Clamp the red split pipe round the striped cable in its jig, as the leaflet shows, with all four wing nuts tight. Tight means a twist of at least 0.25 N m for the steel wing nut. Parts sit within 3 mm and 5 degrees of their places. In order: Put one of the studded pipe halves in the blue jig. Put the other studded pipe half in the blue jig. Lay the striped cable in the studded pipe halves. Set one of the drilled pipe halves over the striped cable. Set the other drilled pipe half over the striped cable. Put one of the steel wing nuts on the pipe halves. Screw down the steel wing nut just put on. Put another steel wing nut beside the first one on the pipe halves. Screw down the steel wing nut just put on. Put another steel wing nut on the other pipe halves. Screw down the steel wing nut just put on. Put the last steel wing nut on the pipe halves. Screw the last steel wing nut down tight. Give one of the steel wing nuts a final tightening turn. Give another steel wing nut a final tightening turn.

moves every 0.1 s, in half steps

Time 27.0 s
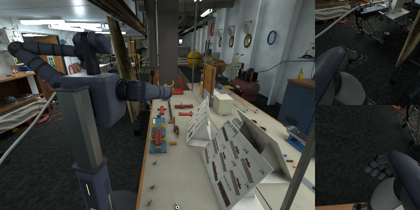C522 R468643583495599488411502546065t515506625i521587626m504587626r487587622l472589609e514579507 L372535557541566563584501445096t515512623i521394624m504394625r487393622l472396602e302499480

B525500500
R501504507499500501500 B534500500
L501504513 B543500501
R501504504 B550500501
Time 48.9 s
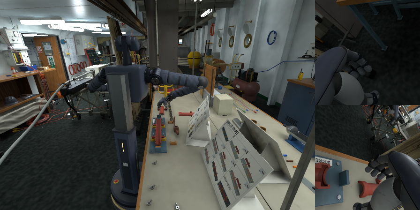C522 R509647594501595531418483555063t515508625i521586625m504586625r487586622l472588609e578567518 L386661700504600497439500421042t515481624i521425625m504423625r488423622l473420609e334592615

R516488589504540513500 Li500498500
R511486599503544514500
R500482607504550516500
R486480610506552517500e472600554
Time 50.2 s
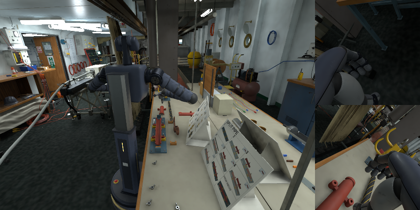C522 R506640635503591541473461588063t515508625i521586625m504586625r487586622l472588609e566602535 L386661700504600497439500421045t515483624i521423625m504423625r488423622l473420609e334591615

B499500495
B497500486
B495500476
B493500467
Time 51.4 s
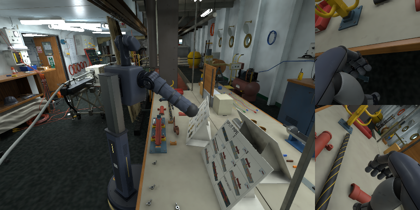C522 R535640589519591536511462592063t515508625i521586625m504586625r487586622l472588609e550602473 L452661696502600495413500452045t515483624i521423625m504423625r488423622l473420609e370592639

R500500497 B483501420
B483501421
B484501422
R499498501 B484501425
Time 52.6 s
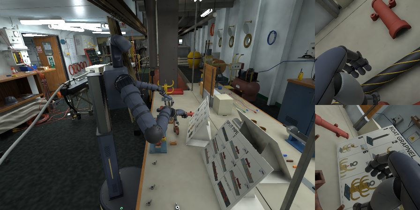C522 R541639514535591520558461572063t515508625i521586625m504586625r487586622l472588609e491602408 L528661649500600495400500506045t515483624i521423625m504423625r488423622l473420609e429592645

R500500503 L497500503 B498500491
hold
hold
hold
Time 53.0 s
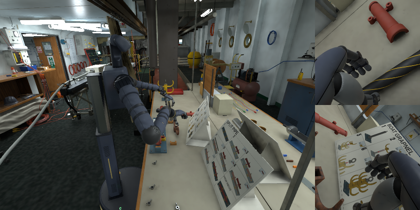C522 R541639512536591520559462571063t515508625i521586625m504586625r487586622l472588609e489602407 L530661648500600495400500508045t515483624i521423625m504423625r488423622l473420609e430591645

R500500500 L501500499
hold
hold
L503516500500502500500
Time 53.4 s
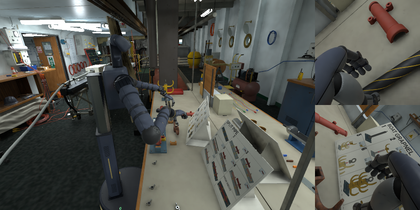C522 R541640512536591520559462571063t515508625i521586625m504586625r487586622l472588609e489602407 L530661648500600495400500508045t515483624i521423625m504423625r488423622l473420609e430592645

L506534500
L504546499500502500500
L501546499
L501538499
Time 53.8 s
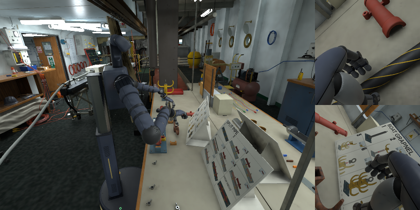C522 R541640512536591520559462571063t515508625i521586625m504586625r487586622l472588609e489602407 L531670647499600495400500509045t515483624i521423625m504423625r488423622l473420609e433596642

L500528500
hold
L499504501
hold
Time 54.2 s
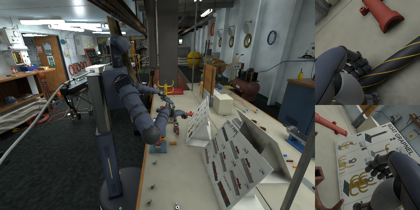C522 R541640512536591520559462571063t515508625i521586625m504586625r487586622l472588609e489602407 L531674648500600495400500509045t515483624i521423625m504423625r488423622l473420609e434598640

Lt500496500i500504500m500504500r500504500l500503500
Lt500495500i500505500m500505500r500505500l500504500
Li500505500m500505500r500505500l500504500
Lt500496500i500505500m500505500r500505500l500504500
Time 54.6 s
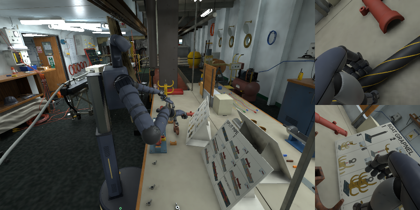C522 R541640512536591520559462571063t515508625i521586625m504586625r487586622l472588609e489602407 L531674648500600495400500509036t515479624i521428625m504428625r488428622l472424609e434598640

Lt500497500i500505500m500505500r500505500l500504500
Lt500497500i500505500m500505500r500505500l500504500
Lt500497500i500505500m500505500r500505500l500505500
Lt500497500i500501500m500505500r500505500l500505500
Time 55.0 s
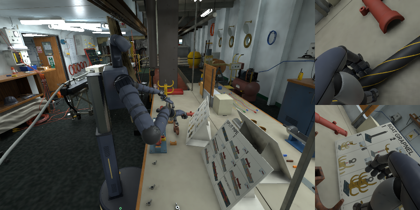C522 R541640512536591520559462571063t515508625i521586625m504586625r487586622l472588609e489602407 L531674648500600495400500509027t515475624i521433626m504434625r488434622l472430609e434598640

Lt500496500m500505500r500505500l500505500
Lt500496500i500499500m500499500r500505500l500505500
Lt500499500r500500499l500506500
Lt500491498i500507499m500504499r500503499
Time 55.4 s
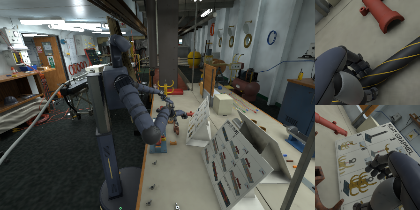C522 R541640512536591520559462571063t515508625i521586625m504586625r487586622l472588609e489602407 L531674647500600495400500509026t515473624i521432626m504434626r487435622l472436609e434598640

Lt501480494i500513497m500508498r500504498
Lt503472490i499517495m500511497
Li499515495r501505498
Lt503472489i499516494m500510496l500502500
Li500516495r501504499
hold
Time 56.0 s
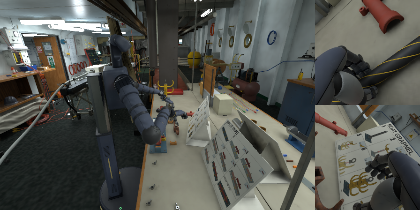C522 R541640512536591520559462571063t515508625i521586625m504586625r487586622l472588609e489602407 L531674647500600495400500510021t516471624i521435625m503436625r488436621l472439610e434598640

Lm501510497l501502499
L500498500
L500490500
L499482499
L501470499
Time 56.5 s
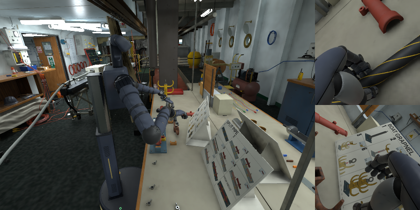C522 R541640512536591520559462571063t515508625i521586625m504586625r487586622l472588609e489602407 L530673647499600495400499510021t516471624i522435626m504436626r488437622l473440609e434598641

L503458500l499500500
L503458500
L501462499
L501474499
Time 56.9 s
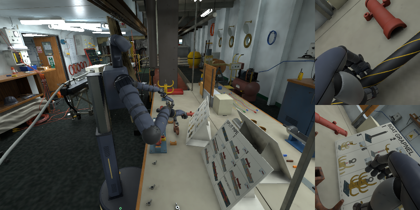C522 R541640512536591520559462571063t515508625i521586625m504586625r487586622l472588609e489602407 L531666648499600495400500509021t517471624i522435626m504436626r488437621l472440609e432595643

Lt500472489l501501500
L499492499
hold
hold
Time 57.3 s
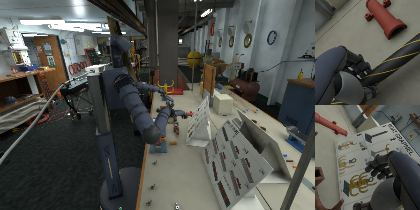C522 R541640512536591520559462571063t515508625i521586625m504586625r487586622l472588609e489602407 L531666648499600495400500509021t517471624i522435626m504436626r488437621l473441609e432594643

hold
L500490497
L499490496
hold
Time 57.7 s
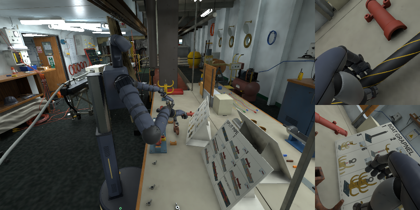C522 R541640512536591520559462571063t515508625i521586625m504586625r487586622l472588609e489602407 L531666647499600495400500509021t517471624i522435626m504436626r488437622l473441609e432594643

hold
hold
R497500497499494501500 L492484492
R496500496496488504500 L484474482
R494498492494480506500 L472462466
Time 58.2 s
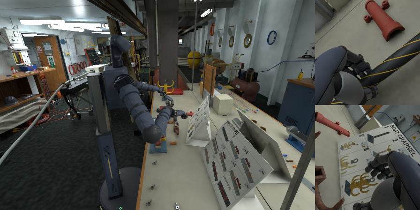C522 R541640512533592519557464574063t515508625i521586625m504586625r487586622l472588609e491600406 L529664646499600495400500509021t517471624i522435626m504436626r488437622l473441609e430593644

R493498490492474508500 L462452456
R492500489492470511500 L455446449
R492500489493468510500 L453444448
R493498487494468511500 L460448452
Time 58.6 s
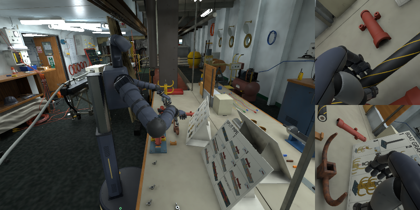C522 R539640510523595520541472587063t515508625i521586625m504586625r487586622l472588609e497589403 L520655635500600495400500509021t516471624i522435626m504436626r488437622l473441609e419586648

R493498487494468511500 L466456460
R493500490496468510500 L476468470
R493500490497468511500 L483478480t499472489m501511495
R494500492499470510500 L493484490
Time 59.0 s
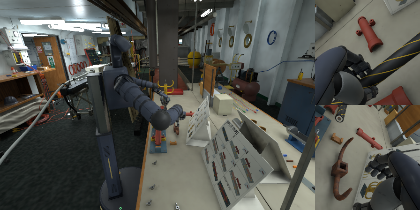C522 R537640508510597520521478595063t515508625i521586625m504586625r487586622l472588609e502579403 L514649629500600495400500509021t516471624i522435626m504436626r488437622l473441609e415581650

R494500492500474508500
R494500494500480508500
R494498497500486506500 L499492499
hold
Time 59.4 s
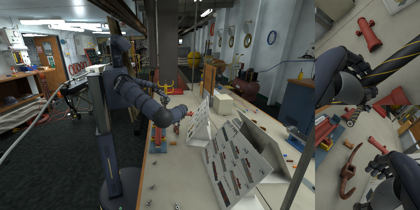C522 R536640507502598521507479598063t515508625i521586625m504586625r487586622l472588609e504578404 L514648628499600495400500509021t516471624i522435626m505436626r488437622l473441609e414581650

R497500497500498500500
hold
R499498499
B499500499
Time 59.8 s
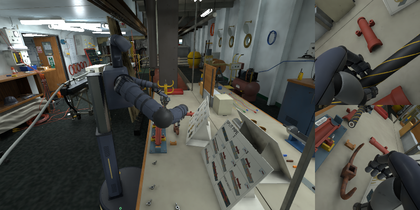C522 R536640507501598521506479598063t515508625i521586625m504586625r487586622l472588609e504578404 L514648628499600495400500509021t516471624i522435626m505436626r488437622l473441609e414581650

B496500490
B489500474
R497498494 L500490494 B481501457
R494498492 B475501444
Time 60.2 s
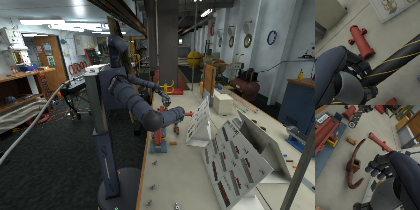C522 R530640495503598520515480597063t515508625i521586625m504586625r487586622l472588609e491578397 L520649618499600494402500519021t516471624i522435626m505436626r488437622l473441609e420581648

B472502438
L496490496 B471502438
R497498500 B474501445
B480501458
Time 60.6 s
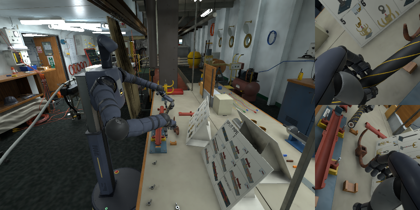C522 R512640472507598520532479592063t515508625i521586625m504586625r487586622l472588609e457578383 L524648594498600495407500536021t516472624i522435626m505436626r488437622l473441609e433581643

L500494506 B487500472
hold
R503502503 L501494504
hold
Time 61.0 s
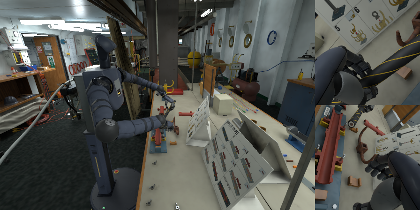C522 R509640469508598520535479591063t515508625i521586625m504586625r487586622l472588609e447578380 L525648591498600495408500539021t516471624i522435626m505436626r488437622l473441609e436581642

hold
hold
hold
L497492497
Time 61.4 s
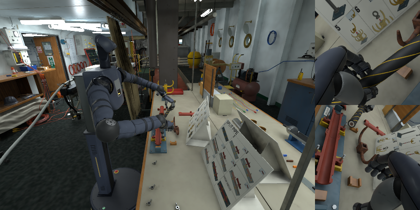C522 R509640469508598519535479591063t515508625i521586625m504586625r487586622l472588609e447578380 L525648591498600495408500539021t516471624i522435626m505436626r488437622l473441609e436581642

hold
hold
hold
L494492494500498497500r500503500l501501500
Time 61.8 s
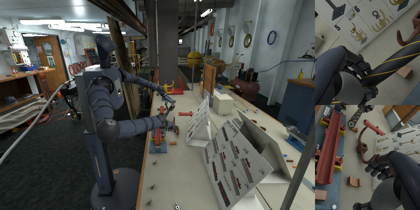C522 R509640469508598519535479591063t515508625i521586625m504586625r487586622l472588609e447578380 L525649591498600495408500539021t516471624i522435626m505436626r488437622l473441609e436581642

L487492484497498494500
L473494459494494486500
L462494434494490477500
L452494412493488476500r500505499
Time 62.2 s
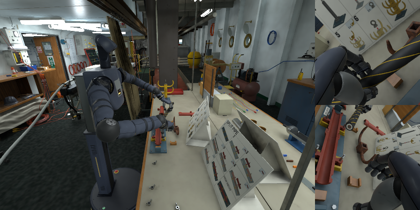C522 R509640469508598519535479591063t515508625i521586625m504586625r487586622l472588609e447578380 L519649581511599492407513533021t515472624i522435626m505436626r488436622l474441609e432582642

L452492404493488479500
L455492404496488484500
L459492408499488490500
L459494408501488499500
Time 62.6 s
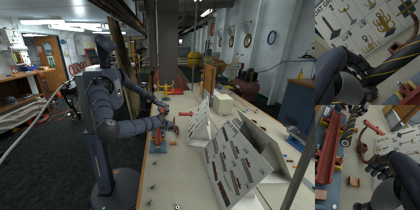C522 R509640469508598519535479591063t515508625i521586625m504586625r487586622l472588609e447578380 L510649560521597490406523524021t515472624i522435626m505437626r487437623l474442609e428597636

L458494407503488508500r500505498l499499500
L459496405506490517500
L462498408506490523500
L466504418504490524500
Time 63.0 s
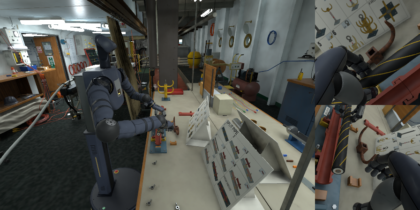C522 R509640469508598519535479591063t515508625i521586625m504586625r487586622l472588609e447578380 L501650540508600495402509516021t516472624i522435626m505437626r487438622l473441609e433616619

L472510432504494521500
L483516460503496514500
L490518484
L496510499
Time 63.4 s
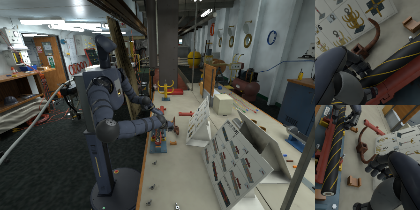C522 R509640469508598519535479591063t515508625i521586625m504586625r487586622l472588609e447578380 L498655533500600497401500513021t516472624i522435626m505437626r487438622l473441609e437623608

L497498500500500500500
hold
hold
hold
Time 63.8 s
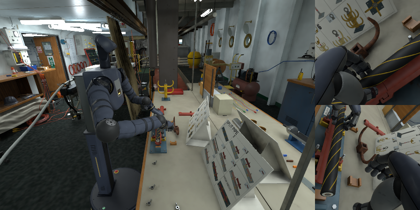C522 R509640469508598519535479591063t515508625i521586625m504586625r487586622l472588609e447578380 L498655532500600497401500513021t516472624i522435626m505437626r487438622l473441609e437624608

L499498499
L496502499503500500500
L494504497
L496504496503498500500
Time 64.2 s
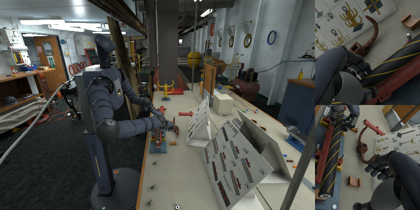C522 R509640469508598519535479591063t515508625i521586625m504586625r487586622l472588609e447578380 L497657532500600498401500513021t516472624i522435626m505437626r487438622l473441609e436624607

L497504497503498500500
L496504499503498500500
L496504499
L499504499
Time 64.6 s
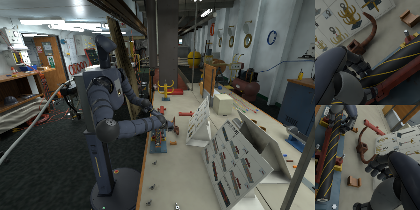C522 R509640469508598519535479591063t515508625i521586625m504586625r487586622l472588609e447578380 L497659532499600500401500511021t516472624i522435626m505437626r487438622l473441609e436625606

L500502500
L499504499
L499504499
L499504499
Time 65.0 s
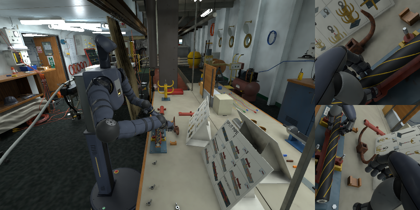C522 R509640469508598519535479591063t515508625i521586625m504586625r487586622l472588609e447578380 L497661532500600500401500511021t516472624i522435626m505437626r487438622l473441609e435625606

L499504501
L499504501
L499504501
L499504499
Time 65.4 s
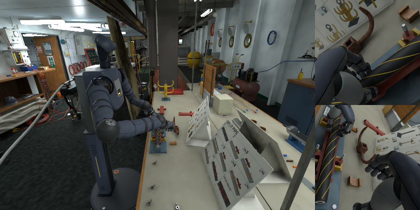C522 R509640469508598519535479591063t515508625i521586625m504586625r487586622l472588609e447578380 L497664532500600500401500511021t516472624i522435626m505437626r487438622l473441609e434625606

L499504499
L499506499
L497510500
L499494499
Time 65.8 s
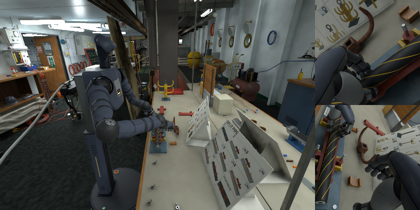C522 R509640469508598519535479591063t515508625i521586625m504586625r487586622l472588609e447578380 L497664532501600499401501511021t516472624i521436625m505437625r487438622l473441609e433625606

hold
L500494500
hold
hold
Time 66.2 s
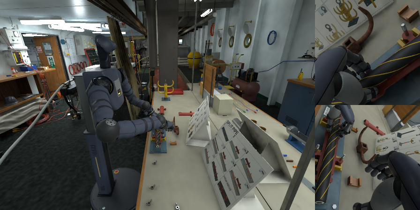C522 R509640469508598519535479591063t515508625i521586625m504586625r487586622l472588609e447578380 L497664532500600500401500511021t516472624i522436625m505437625r487438622l473441609e434626606

hold
hold
L500498500t500478493i499511496m500508496r501503499
Lt500492498i499504499m500503499r500501500
Lt500501500i500499500m500499500r500499500l500499500
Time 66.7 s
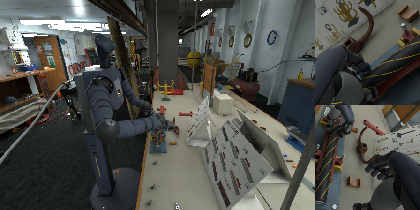C522 R509640469508598519535479591063t515508625i521586625m504586625r487586622l472588609e447578380 L497664532500600499401500511022t516473624i521436625m505437625r487438622l473441609e434626606

Lt500502500i500498500m500498500r500498500l500497500
Lt500502499i501496500m500496500r500496500l500496500
L497500500t500506500i500492500m500492500r500491500l499488500
Lt500507500i500492500m500490500r500491500l500488501
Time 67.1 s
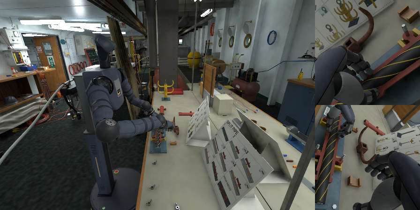C522 R509640469508598519535479591063t515508625i521586625m504586625r487586622l472588609e447578380 L497664532500600500401500511029t516476624i522432625m505433625r487433622l473436609e434626606

Lr500492500l500489500
Lt499502500m499496500l500493500
hold
Ll500498500
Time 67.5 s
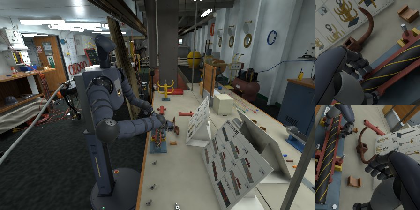C522 R509640469508598519535479591063t515508625i521586625m504586625r487586622l472588609e447578380 L497664532500600500401500511041t515481624i521426625m504425625r487426622l472424609e434626606

L500496500
L500494500
hold
hold
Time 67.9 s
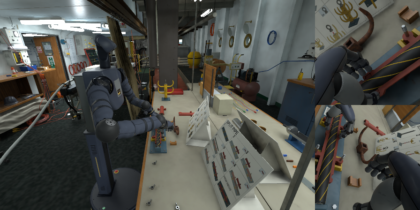C522 R509640469508598519535479591063t515508625i521586625m504586625r487586622l472588609e447578380 L497663532500600500401500511040t515481624i521426625m504425625r487425622l472423609e434626606

hold
hold
hold
L500502503
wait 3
Ri500501501m500499500
Rt500495500i499505501m500488496r500494499l500499500
